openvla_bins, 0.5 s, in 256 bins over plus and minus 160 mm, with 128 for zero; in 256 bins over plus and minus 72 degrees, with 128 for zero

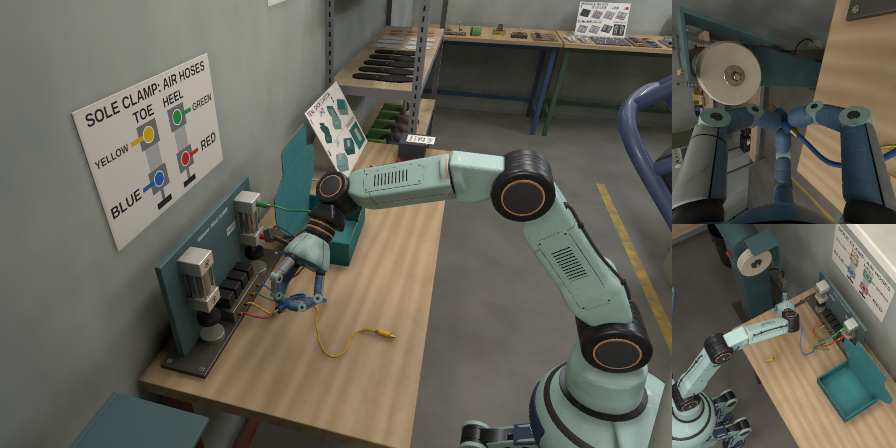R -103 159 857, -43 88 -22, 48 42 77, 12, tips 0 -12 131, 14 6 132, -13 6 132. Base. Camera 810, 1 -83 -55

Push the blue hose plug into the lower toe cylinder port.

81 108 132 92 175 142 0 128 128 128 128 129 128 128 128 128 128 128 128
